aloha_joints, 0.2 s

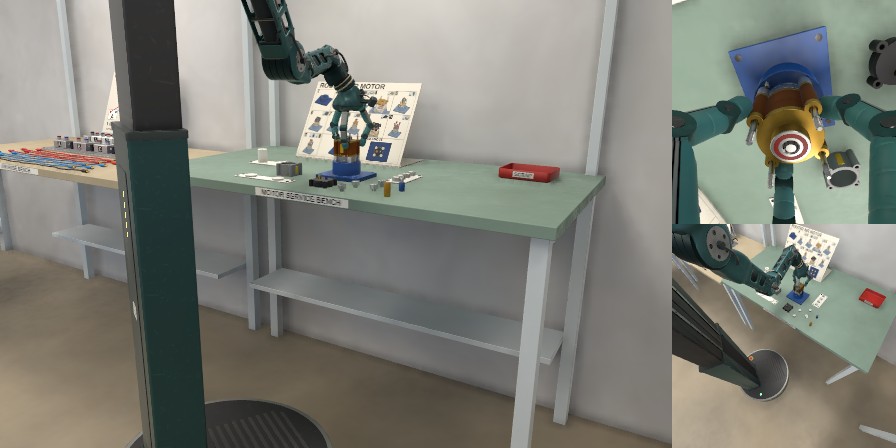R joints -42 30 69 -33 -75 -123, 490 298 955, 0 0 -100, -98 21 0, 62, tips 0 -39 153, 34 20 152, -34 20 152. Torso joints 826. Base. Camera -300 -1185 1166, 43 86 -26, 89 -45 0
[-0.741, 0.515, 1.207, -0.572, -1.315, -2.154, 0.42, 0.000, -0.039, 0.153, 0.034, 0.020, 0.152, -0.034, 0.020, 0.152, 0.826, 0.000, 0.000, 0.000]

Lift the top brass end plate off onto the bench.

[-0.742, 0.516, 1.205, -0.572, -1.314, -2.153, 0.31, 0.000, -0.031, 0.150, 0.024, 0.014, 0.149, -0.024, 0.013, 0.150, 0.826, 0.000, 0.000, 0.000]
